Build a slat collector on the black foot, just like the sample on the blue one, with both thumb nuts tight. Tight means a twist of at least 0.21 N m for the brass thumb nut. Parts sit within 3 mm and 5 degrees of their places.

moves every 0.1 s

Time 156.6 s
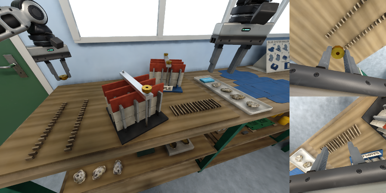C536 R564529329500600501401500515050e600498270 L414544349499600500435500424031e391514286 E510536

L547475507500484500500e526479518
L547476507500484500500e529474516
L548477507500484499500e531475514
L549479507500484499500e533476513
L549481507500484500500e536477512
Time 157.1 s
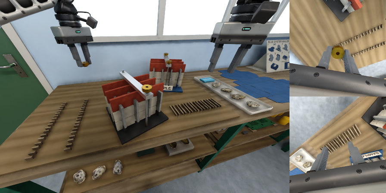C536 R564529329500600501401500515050e600497270 L440531353500600499461499408031e408501295 E510536

L550484507501484500500e537482512
L552490506501484500500e538488512
L553495505500484500500e539492512
L549503505500485500500e536497511
L542511504500486499500e528501509
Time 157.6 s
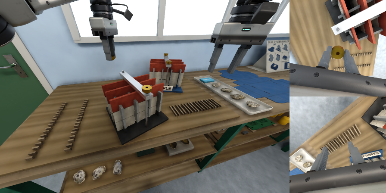C536 R564529329500600501401500515050e600497270 L468526357499600499490499400031e428495302 E510536

L529519503500489499500
L514524502500492500500
L505521501500495500500
L501511500
hold
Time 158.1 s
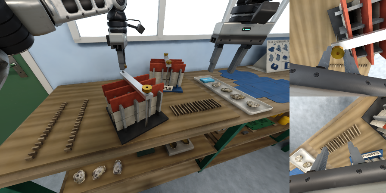C536 R564529329500600501401500515050e600497270 L477536357500600499504499400031e432498304 E510536

hold
hold
L498501500501500500500
L497503500501500499500
L498504500
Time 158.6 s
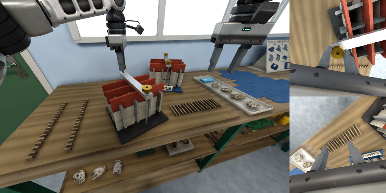C536 R564529329500600501401500515050e600497270 L476537357501600500504500400031e430498304 E510536

L499505500
L500506500
L500505500
L500503500
hold
